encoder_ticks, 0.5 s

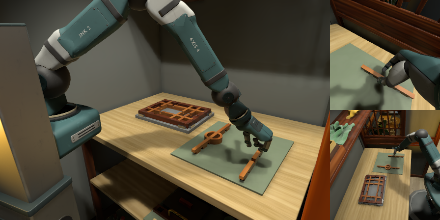R joints 67 46 101 -2 45, 334 -558 74, 44 6 -90, -20 -97 -16, 11, tips 15 29 124, 15 65 126, 7 44 74. Torso joints 654. Base. Camera -347 -526 452, 86 37 -36, 38 -92 -3
2810,2567,3195,2026,2560,11,15,29,124,15,65,126,7,44,74,654,0,0,2048

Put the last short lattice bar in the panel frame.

2817,2570,3203,2007,2621,11,15,29,124,15,65,126,7,44,74,654,0,0,2048
